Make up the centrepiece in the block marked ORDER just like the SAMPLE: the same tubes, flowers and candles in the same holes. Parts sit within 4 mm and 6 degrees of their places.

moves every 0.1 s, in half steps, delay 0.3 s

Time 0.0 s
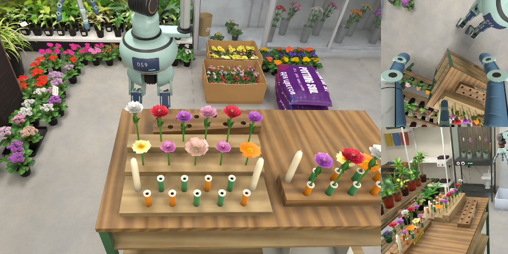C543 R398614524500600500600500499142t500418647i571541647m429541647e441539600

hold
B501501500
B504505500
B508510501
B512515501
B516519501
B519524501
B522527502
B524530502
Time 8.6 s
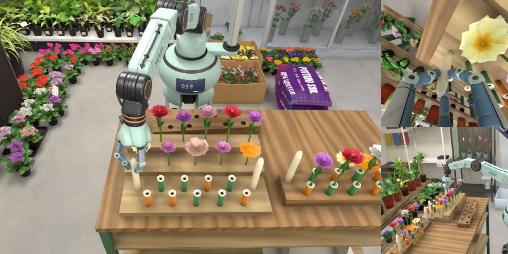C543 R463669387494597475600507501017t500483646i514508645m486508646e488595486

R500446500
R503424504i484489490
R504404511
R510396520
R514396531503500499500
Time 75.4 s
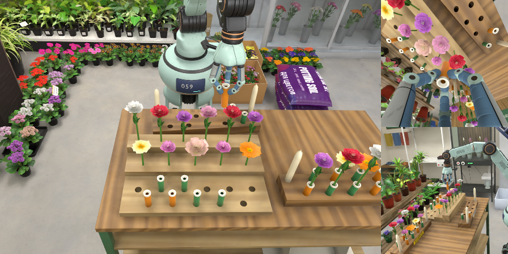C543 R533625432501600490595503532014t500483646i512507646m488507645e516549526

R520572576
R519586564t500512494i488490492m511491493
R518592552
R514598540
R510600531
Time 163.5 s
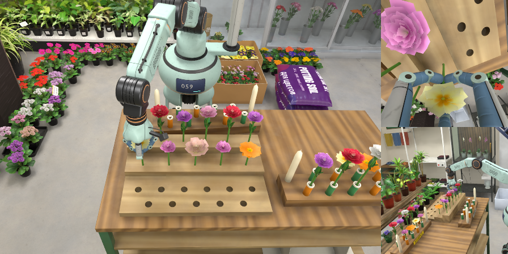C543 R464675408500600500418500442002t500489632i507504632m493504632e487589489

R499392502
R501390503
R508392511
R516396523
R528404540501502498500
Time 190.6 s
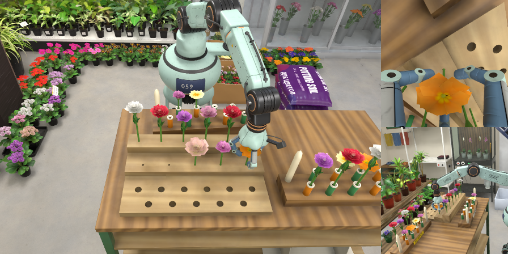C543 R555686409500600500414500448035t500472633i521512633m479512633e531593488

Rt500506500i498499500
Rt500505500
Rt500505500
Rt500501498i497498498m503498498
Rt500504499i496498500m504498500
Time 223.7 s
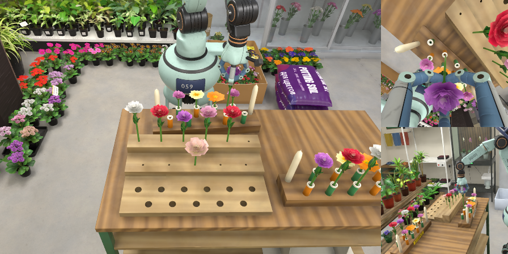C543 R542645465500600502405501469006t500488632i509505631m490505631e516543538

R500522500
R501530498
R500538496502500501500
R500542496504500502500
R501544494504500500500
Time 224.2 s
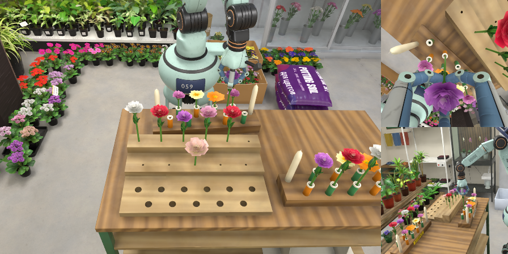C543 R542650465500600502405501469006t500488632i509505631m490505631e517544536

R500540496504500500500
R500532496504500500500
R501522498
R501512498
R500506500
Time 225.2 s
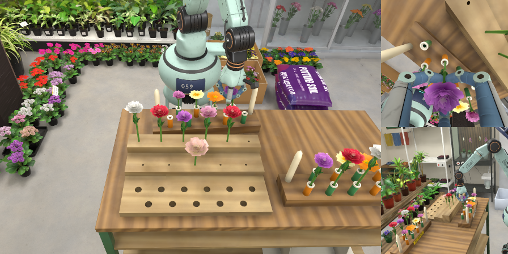C543 R542664464500600506405502470006t500488632i509505631m490505631e519549527

Rt500500499i499500500m501500500
R500498500t500498500i502501500m498501500
R500498500t500499500i501500500m499500500
R500496500t500497500i503501500m497502500
Rt500499500i501500500m499501500
Rt500489502i509506501m491505501
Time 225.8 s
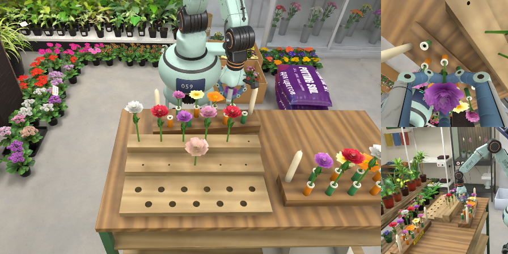C543 R542663464500600506405502470008t500487631i510506631m489506632e519549527

Rt500488502
Rt500491501
Rt500498500
Rm499501500
Rt500497500i505502501m496503500
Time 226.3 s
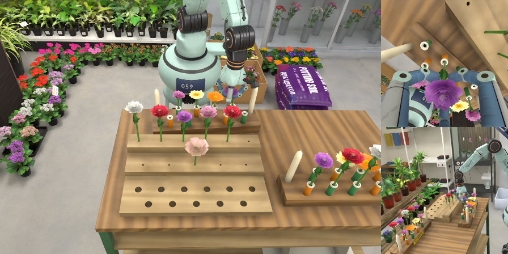C543 R542663464500600506405502470027t500477633i518510632m482510632e519549527

Rt500494500i506503501m494504500
hold
hold
Ri502501500
hold
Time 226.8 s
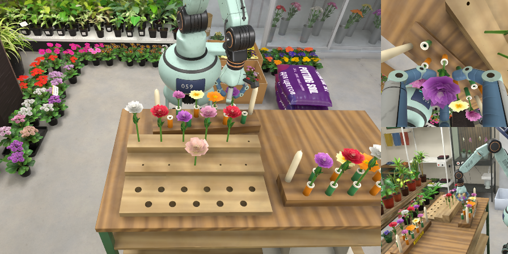C543 R542663464500600506405502470038t500472633i523513633m477513633e519549527

Rt500497502i506504505m494504505
R500494500t500494505
R500488500t500497501i503502502m496502502
R500486500t500494507i508504509m493504509
R499488502t500491509m493504508
R500492500m494503508
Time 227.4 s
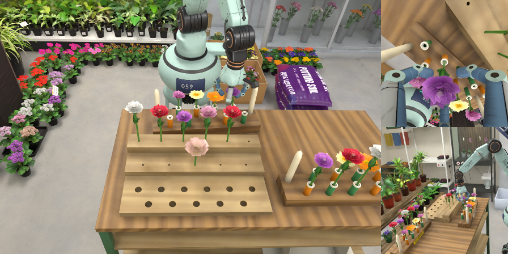C543 R542662464500600506405502470053t500466636i530518637m470518637e519548528

hold
hold
hold
hold
hold
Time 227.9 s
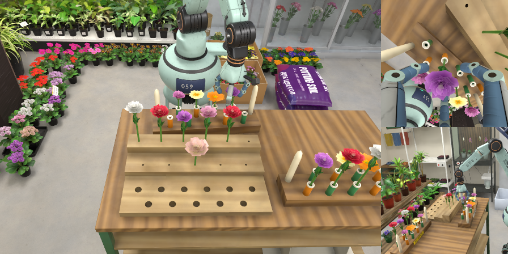C543 R542660464500600506405502470070t500457645i538521645m462522646e519548529

R500476500
R499450502t500501500i499500500m501500500
R499428502t500504499i494497499m506497499
R498416499t500501500i499500500m501500500
R498426490t500503499i496498499m504498499
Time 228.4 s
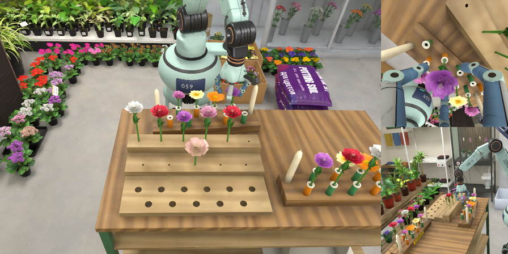C543 R542656464500600506405502470070t500457645i538521646m462521646e518546531

R498444475499500502500t500499499i502501499m498501499
R496470447497500501500
R494486422496500500500
R492498404496500500500
R492504399496500500500
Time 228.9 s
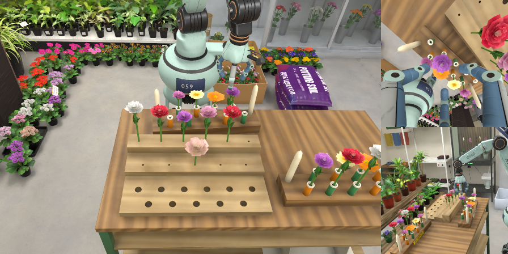C543 R542638460499600505405501469064t500459644i534520644m465520645e517545533

R492508408494500499500
R495512425
R496516452
R498516477
R500510491496500500500
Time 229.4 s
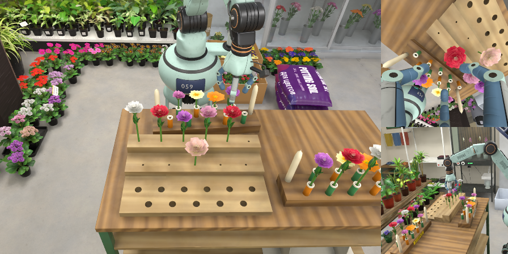C543 R539638435500600501405500469068t500458644i536521644m464521644e519556515

R501506498
hold
hold
hold
R500510500
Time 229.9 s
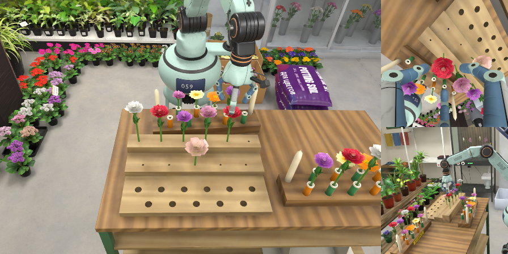C543 R539641430500600500405500469068t500458644i536521644m464521644e520558513

R501522498
R501540498
R501554498
R500558500
R500552500t500503496i497498496m503498496
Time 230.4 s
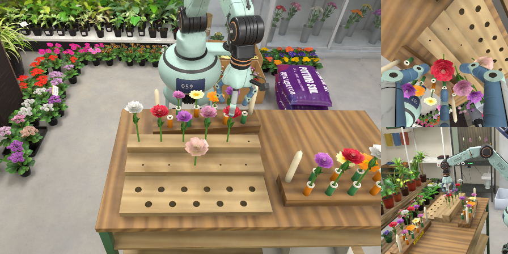C543 R539646430500600500405500469068t500458644i536521644m464521644e520559512

R500544500t500503499i496498499m504498499
R500532500t500502498i496498495m504498495
R500522500t500504495i497498494m503498494
R500512500t500504497i498499499m502499499
Rt500501499i499499497m501499497
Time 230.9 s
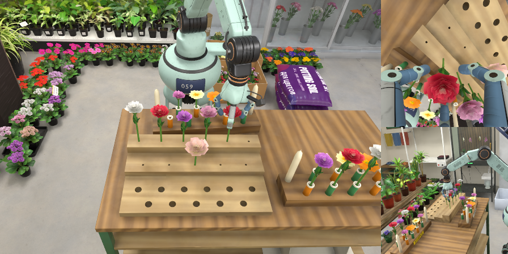C543 R539659430500600500405500469061t500461642i533519642m467519642e521562509

Rt500501499i500500499m500500499
R500500500t500500502i496498498m504498498
Rt500499500i497499495m503498495
Rt500507496i491495495m509495495
Rt500511493i492495496m508495496
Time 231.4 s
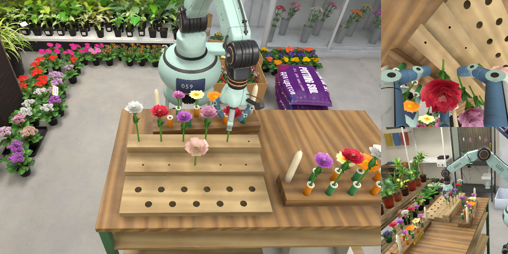C543 R539661430500600500405500469054t500464639i530517637m470517637e521562508

Rt500511494i492495499m508495499
hold
Rt500503499m503498500
Rt500503500
Rt500505499i498499499m502499499
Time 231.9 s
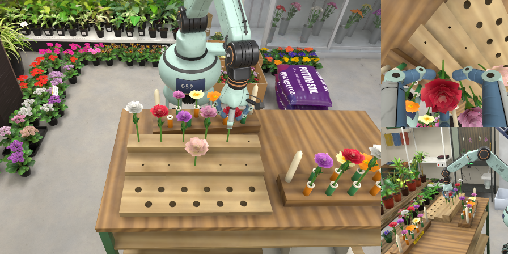C543 R539661430500600500405500469031t500475633i520511633m480511633e521562508

Rt500505499i497498498m503498498
Rt500509500i496497500m505497500
Rt500509500i496498500
Rt500503501i497498501m504498501
Rt500497500i496498500m505498500
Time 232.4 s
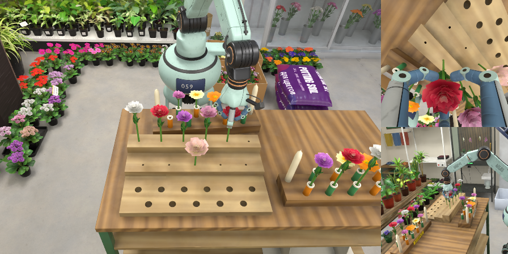C543 R539661430500600500405500469021t500482632i516509632m483509632e521562508

Ri496498500m501500499
Rt500502499i499499499m502499499
Rt500505498i498499498m502498498
hold
Rm503498498
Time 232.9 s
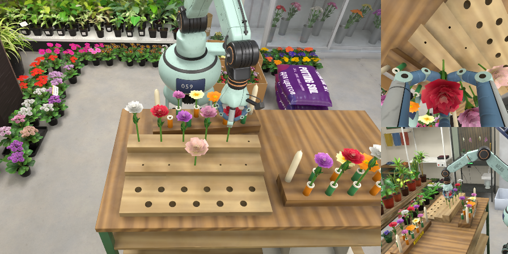C543 R539661430500600500405500469014t500483633i512507633m487507633e521562508

Ri498499499
hold
R500496500m502499499
R500480500
R500460500
R500448500
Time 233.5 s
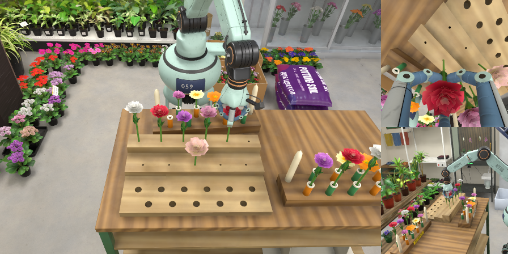C543 R539661430500600500405500469011t500486632i511507632m489507632e521562508

R500444500
R500442500
R499440502
R501434503
R505436509
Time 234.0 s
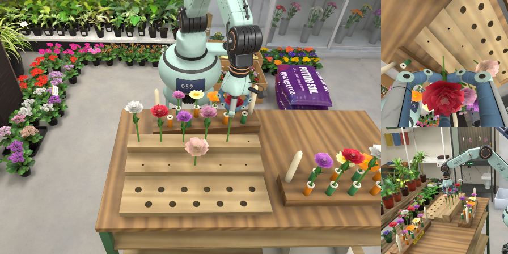C543 R539647430500600499405500469010t500486632i511507632m489507632e520559512

R515450529
R529468551
R540482574503502499500
R551492590
R554498593
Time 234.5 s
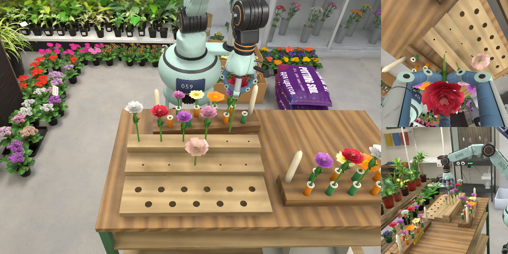C543 R542633436500600499405500469010t500486632i511507632m489507632e520553519

R554500593500500500500
R547504584t500501500m503500499
R537506568
R524512542
R514516522
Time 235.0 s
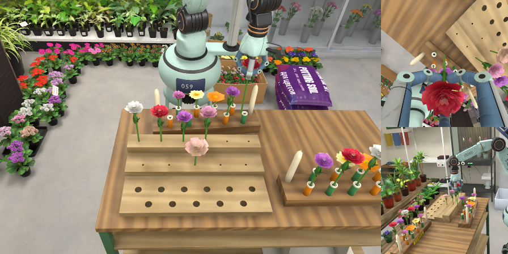C543 R556632460500600499405500470010t500487632i511507632m489507632e520544536

R507512510
hold
hold
hold
R500502500500502500500
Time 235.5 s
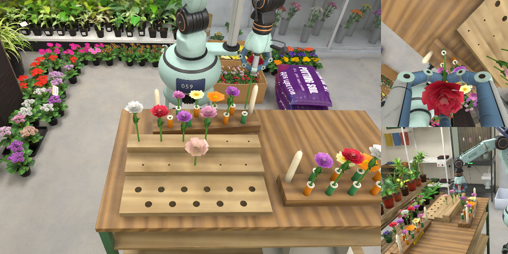C543 R560635467500600500405500470010t500487632i511507632m490508632e520543540

hold
R500500500
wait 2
R501510498503500499500
R503520499i498500499m501498499
R503520499503500499500
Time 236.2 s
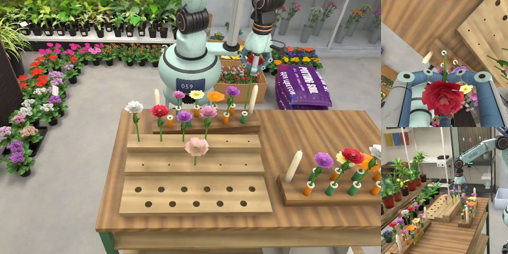C543 R560635467500600500404500471010t500487632i511507632m490508632e520543540

R502516501
R500514500501500498500
R500512500
R500512500
R502514501
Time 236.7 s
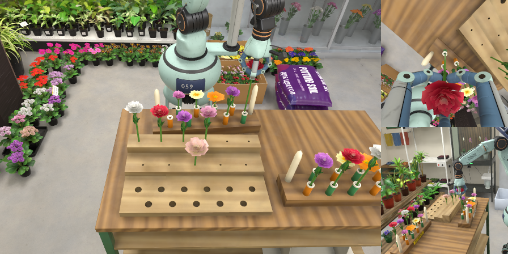C543 R561639467501600502404502471010t500487632i511507631m489507632e521544537

R502518501
R500522500
R499528497
R500536496502500501500
R503544495504500500500
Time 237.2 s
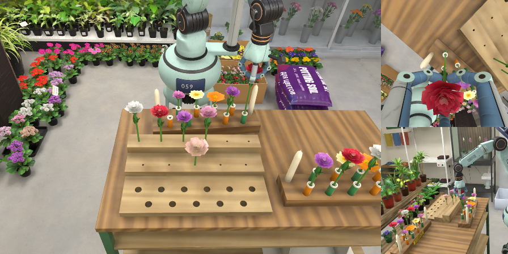C543 R561644467501600502404502471010t500487632i511507631m489507632e522545536

R501544494504500500500
R501540494504500500500
R500532496504500502500
R499522497502500501500
R501514498
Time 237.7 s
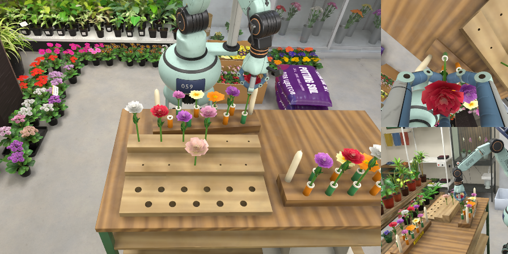C543 R561655466501600506404503471010t500487632i511507631m489507632e525548529

R500508500m502500499
hold
R500502500
hold
R500500500
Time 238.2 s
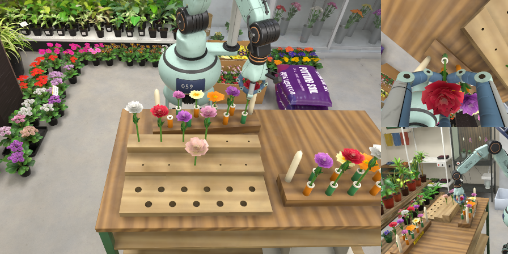C543 R561659465501600506404503471010t500487632i511507631m490507632e526550527

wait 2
Ri499500500m501500500
R500498500t500499500i501501500m499501500
Rt500496500i503502500m497502500
R500496500t500499500i501500500m499500500
Rt500498500i502501500m498501500
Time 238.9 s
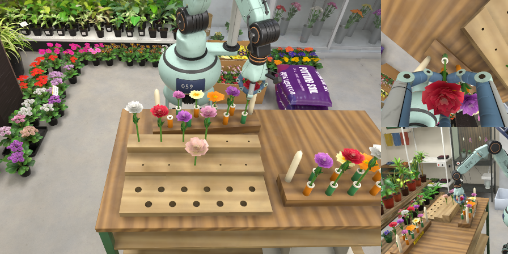C543 R561659465501600506404503471011t500487632i511507632m489508632e526550527

R500498500t500495500i505503500m494503500
Rt500493500i506503500m491504500
hold
Ri504502501m496501501
Ri502501501
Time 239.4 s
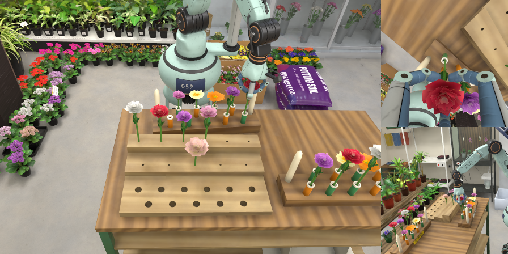C543 R561658465501600506404503471022t500480632i516510632m484510632e526550528

hold
Rt500494501i505503501m496502500
Rt500492501i506503500m495503500
Ri506503500m495503500
Rt500497500
R500498500t500496502i507504505m493504505
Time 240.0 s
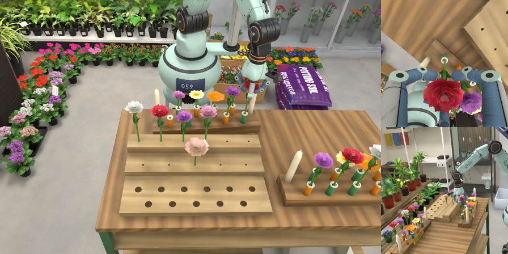C543 R561658465501600506404503471037t500473633i523513633m477513633e526550528

R500492500t500493506i507504507m492504507
R500488500t500494505i506503505m494503505
R500486500t500487512i510506510m490506510
R500488500t500490509
hold
